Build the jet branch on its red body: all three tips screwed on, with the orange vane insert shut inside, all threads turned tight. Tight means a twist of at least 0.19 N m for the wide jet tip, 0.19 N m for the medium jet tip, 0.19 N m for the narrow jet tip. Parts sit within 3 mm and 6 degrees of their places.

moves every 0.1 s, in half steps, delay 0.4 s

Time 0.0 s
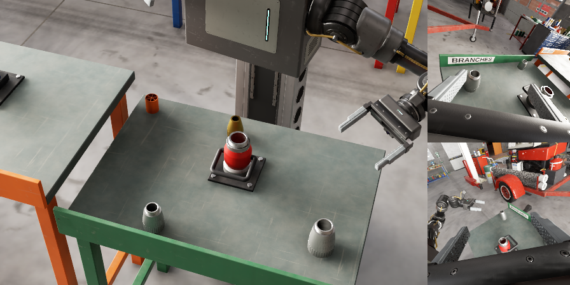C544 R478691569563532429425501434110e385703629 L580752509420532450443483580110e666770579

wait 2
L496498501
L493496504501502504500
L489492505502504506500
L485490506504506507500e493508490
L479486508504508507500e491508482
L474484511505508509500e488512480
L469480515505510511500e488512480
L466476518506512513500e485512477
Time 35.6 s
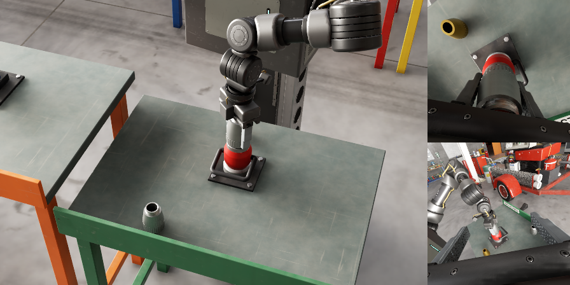C544 R453689579563532429425501434110e376714653 L515776542499600499535500406059e571684526

L500500500498630499500
L500500500498630499500e496490507
L500500500498630501500
L500500500498632501500
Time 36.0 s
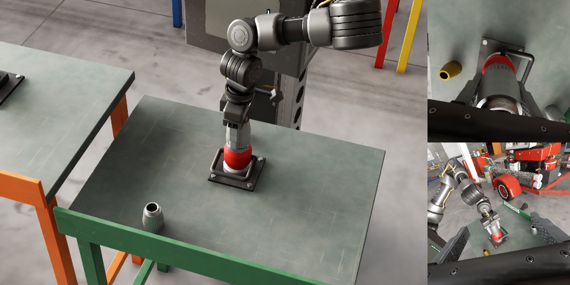C544 R453689579563532429425501434110e376714652 L515776542499600500448500414059e571682527

L499500498498630501500e496490507
L499500498498630501500
L498500499498632501500
L498500499498632501500e498492507
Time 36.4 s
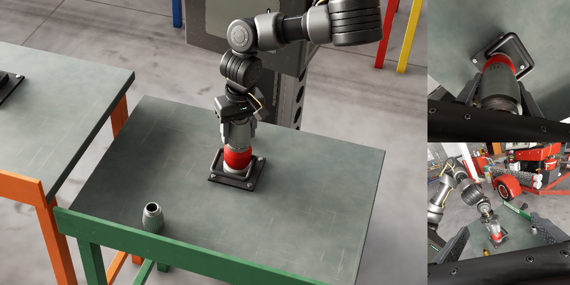C544 R453689579563532429425501434110e376714653 L515776542500600501401500487059e571681528

L498500499498632501500
L498500501498632501500
L498500501499630502500e498490507
L496500501499632502500
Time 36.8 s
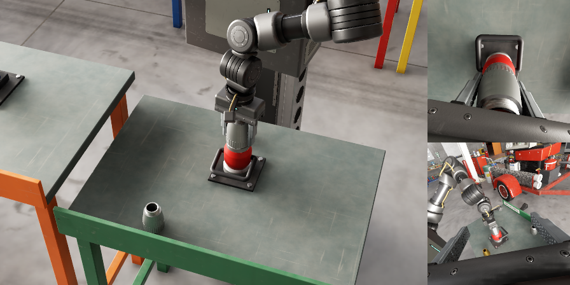C544 R453689579563532429425501434110e376714653 L516777542500600501427500569059e570679529

L496500501499632502500
L496500501498632501500e498494507
L496500501500630500500
L497500503500632500500e498490507
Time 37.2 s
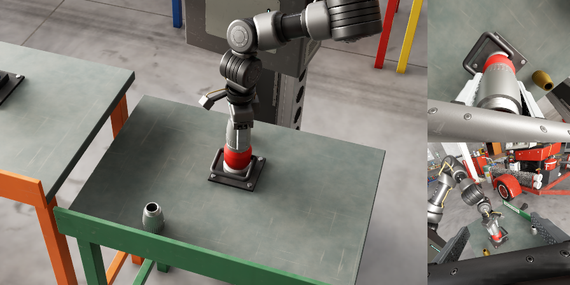C544 R453689579563532429425501434110e376714652 L516777542500600500508500600059e570678530

L497500503500632500500
L499500502500630500500
L499500502500616500500e500492506
L499500502500600500500
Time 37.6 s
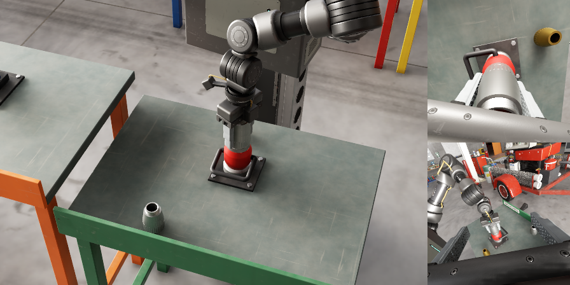C544 R453689579563532429425501434110e376714652 L516777542500600500583500556058e569677532

L499500502500560500500
hold
L499500502500504500500
hold
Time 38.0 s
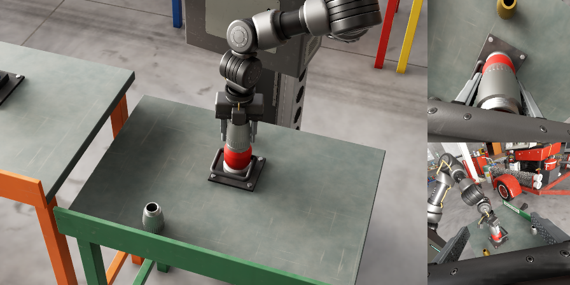C544 R453689579563532429425501434110e376714653 L515777542500600500597500475058e569675533

hold
L499500502500500500510
hold
hold
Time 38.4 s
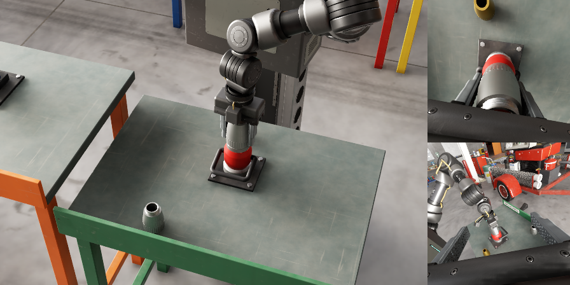C544 R453689579563532429425501434110e376714652 L515777542500600500591500458058e569675533

hold
hold
hold
L502500499500476500500
L502500499501436502500
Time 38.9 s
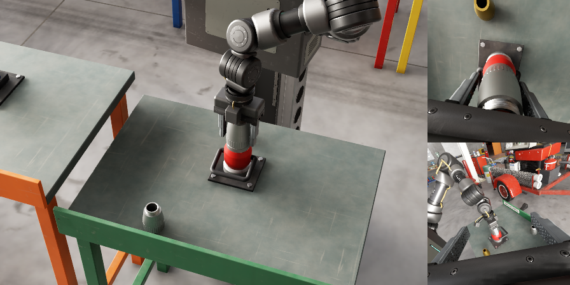C544 R453689579563532429425501434110e376714652 L515777542500600500590500457068e569675533

L500498500501402502500e503502497
L500498500500388500500
L500500500500386500500
L501502502500386500500e503508495
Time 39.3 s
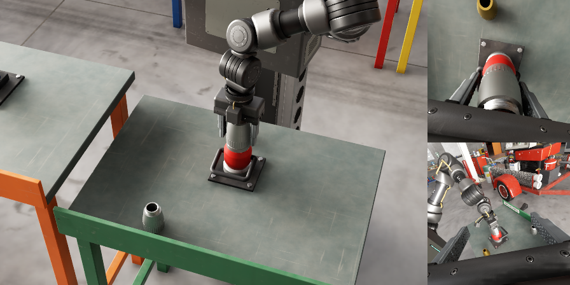C544 R453689579563532429425501434110e376714653 L515777542500600500597500474068e569676532

L500500500501388502500
L500500500500388500500
L500500500500388500500e501504496
L502500499500388500500
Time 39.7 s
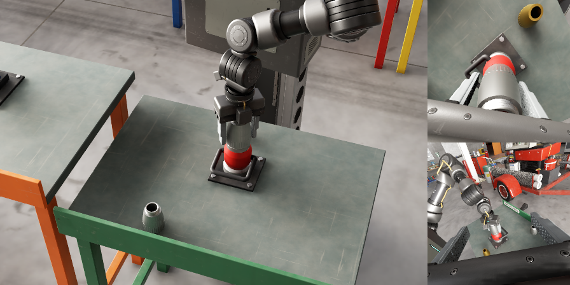C544 R453689579563532429425501434110e376714653 L515777542500600500587500549068e569677531

L500498500501388502500
L500500500501388502500e503504495
L500500500500408500500
L500500500500450500500
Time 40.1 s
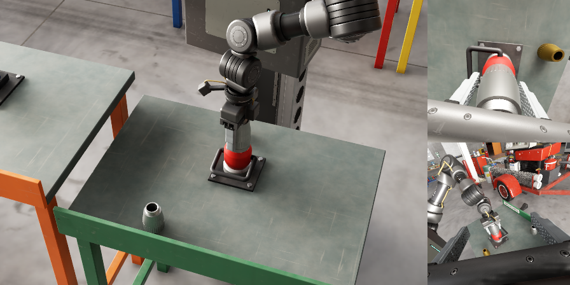C544 R453689579563532429425501434110e376714652 L515777542500600500528500596068e570678531

L501500502
hold
L502500499500500500460
L500500500500500500460
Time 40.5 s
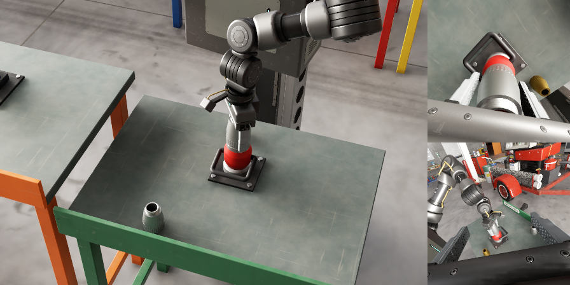C544 R453689579563532429425501434110e376714653 L515777542500600500469500595068e570679530

L500500500500500500460
hold
L501500502500500500490
L501500502500500500490
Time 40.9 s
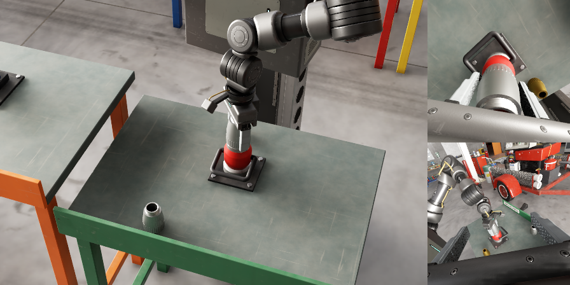C544 R453689579563532429425501434110e376714653 L515777542499600500468500595068e570679530

L501500502500524500490
L501500502500566500500
L501500502500598500500e497494505
L501500502499612498500
L501500502499612498500
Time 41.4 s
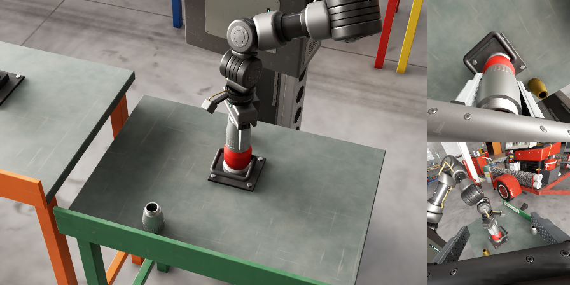C544 R453689579563532429425501434110e376714653 L515777542500600499469500595059e570679530

L500500500499614498500e496492507
L500500500500614500500
L500500500500612500500
L500500500500614500500e496492507
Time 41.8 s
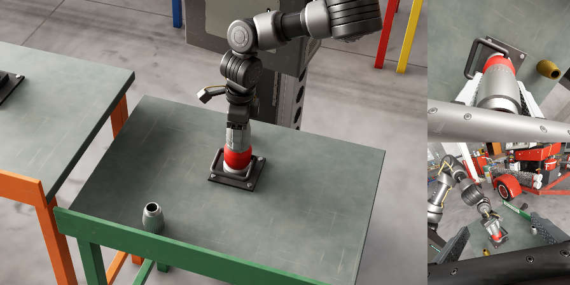C544 R453689579563532429425501434110e376714653 L515777542500600500533500594059e570678530

L500500500498612501500
L500500500498614501500
L500500500498614501500
L499500498498594501500
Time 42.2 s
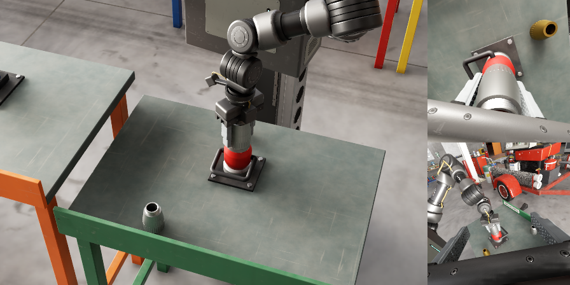C544 R453689579563532429425501434110e376714653 L515777542500600500590500544058e570676531

L498498501500554500500
L498498501500522500500
hold
hold
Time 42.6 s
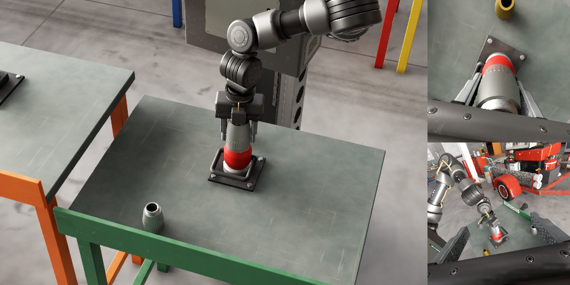C544 R453689579563532429425501434110e376714652 L516777542500600500596500472059e569676532

L498498501500504500519
hold
hold
hold
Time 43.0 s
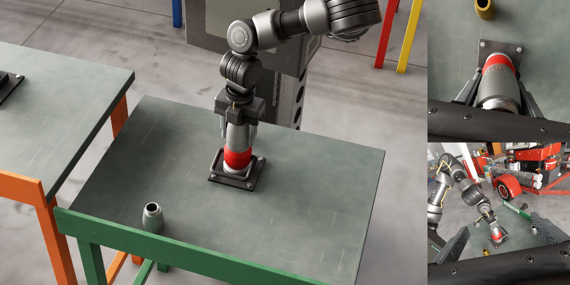C544 R453689579563532429425501434110e376714652 L516777542500600500591500459059e569676532

L502498501500498500500
L502482501500484500500e508484512
L502458499500466500500
L500422500500438500500
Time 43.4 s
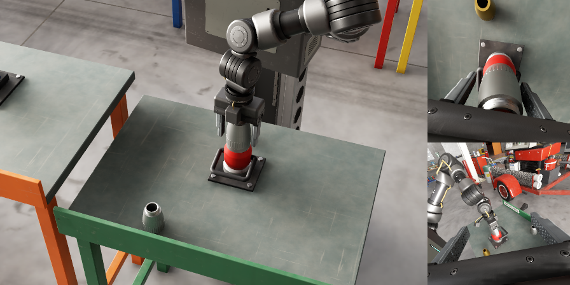C544 R453689579563532429425501434110e376714653 L515777542500600500591500458078e569676532

L498394501500414500500
L495386495499398502500
L486394487499388504500e522456540
L472430473498386507500
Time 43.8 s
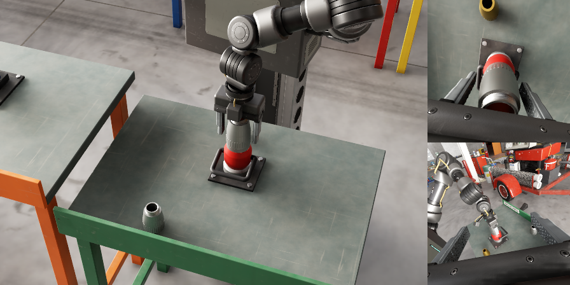C544 R453689579563532429425501434110e376714652 L515772542500600500596500472078e572671536

L453470457497384511500
L436516441495386518500
L422548430494390523500
L419566425495394526500e444558457
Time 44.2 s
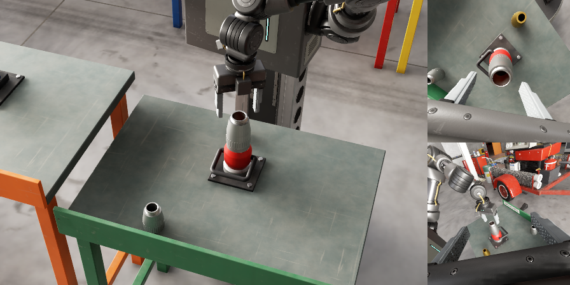C544 R453689579563532429425501434110e376714652 L514750540498600499591502541078e577663543

L416572424497396528500e443564460
L414572424500398531500e445570459
L414572424503400534500
L414572422505400538500
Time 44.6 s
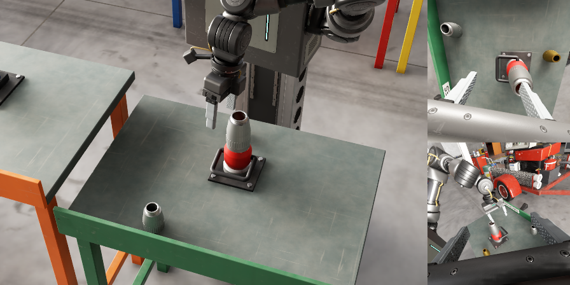C544 R453689579563532429425501434110e376714653 L500754529490599491535512593078e567671536

L416572424507400540500
L422566429509408539500
L433558438510422537500
L452542455506444527500
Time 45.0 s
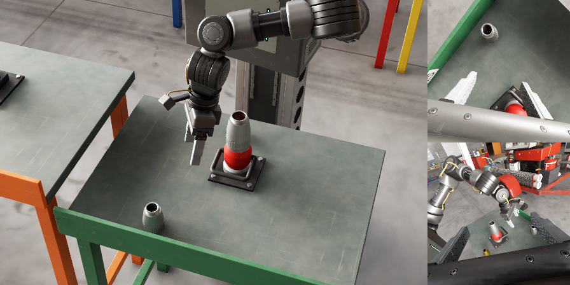C544 R453689579563532429425501434110e376714653 L484767514479596481464510593078e556686529

L472524475503468518500
L487510491500486508500
L495502497
hold
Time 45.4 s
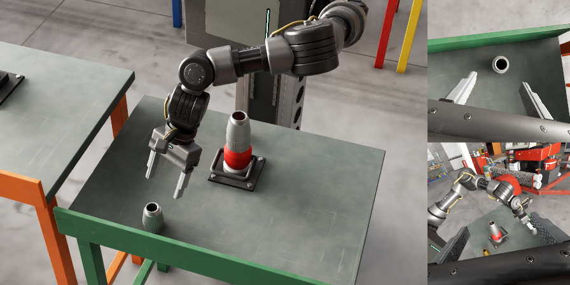C544 R453689579563532429425501434110e376714653 L469780500470591472418490556078e548701524

hold
hold
L499516498508500492500
L497530497517500481500
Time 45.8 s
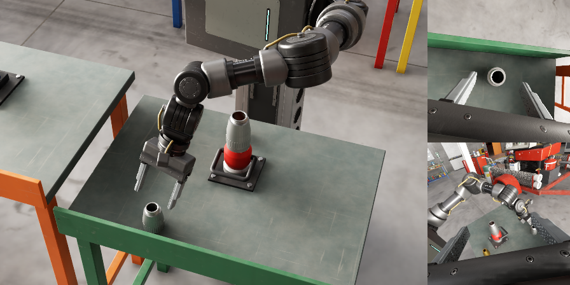C544 R453689579563532429425501434110e376714653 L466782498468590470413485548078e547703524

L495548495529500471500e415524536
L495556495533500464500e384530562
L495562495532500466500e369554574
L495566497525500472500
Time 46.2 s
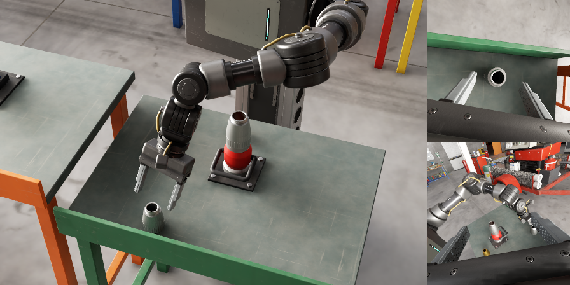C544 R453689579563532429425501434110e376714653 L466785498473593475413488547078e543705525

L496556499516500483500
L496542501
L499522498501500498460
L502510499500500500460
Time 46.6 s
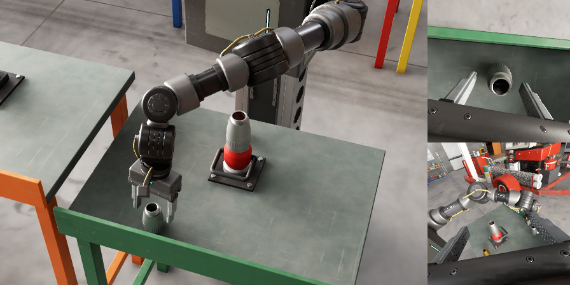C544 R453689579563532429425501434110e376714652 L465797497495600495411498545078e520715538

L500502500500500500460
hold
L500498500500500500460
L500500500500500500460
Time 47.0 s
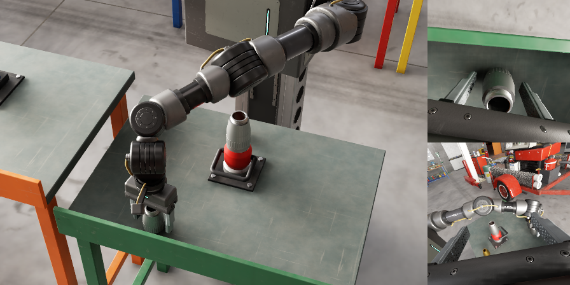C544 R453689579563532429425501434110e376714652 L465803497499600499411499546077e514723542

L502500499500500500490
L502500499500500500490
L502488499500492500490
L500470500500478500500
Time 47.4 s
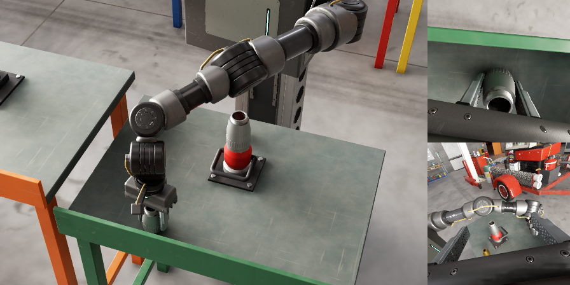C544 R453689579563532429425501434110e376714652 L465803497499600499411499546050e514723542

L505436505501452502500
L514402513502424501500e513438501
L529380523502402501500e540404487
L544380538502392499500e568384477
